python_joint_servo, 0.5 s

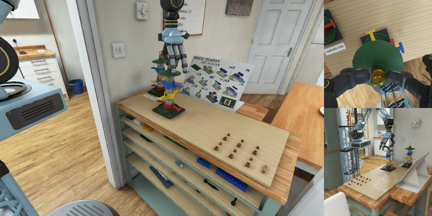R joints 8 29 -25 102 15 51 91, 640 -295 281, 0 -1 -100, -64 -77 0, 26, tips 0 -26 158, 30 95 176, 0 23 161, -30 95 176. Torso joints 634. Camera -103 -609 471, 79 38 -48, 44 -90 1
arm.servo_j([0.139, 0.511, -0.433, 1.787, 0.260, 0.897, 1.581])
arm.gripper.move(0.026)
arm.move_thumb(0.000, -0.026, 0.158)
arm.move_index(0.030, 0.095, 0.176)
arm.move_middle(0.000, 0.023, 0.161)
arm.move_ring(-0.030, 0.095, 0.176)
torso.move(0.634)

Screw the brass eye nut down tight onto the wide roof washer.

arm.servo_j([0.303, 0.483, -0.218, 1.784, 0.129, 0.882, 0.748])
arm.gripper.move(0.031)
arm.move_thumb(0.000, -0.029, 0.158)
arm.move_index(0.030, 0.119, 0.162)
arm.move_middle(0.000, 0.025, 0.161)
arm.move_ring(-0.030, 0.119, 0.162)
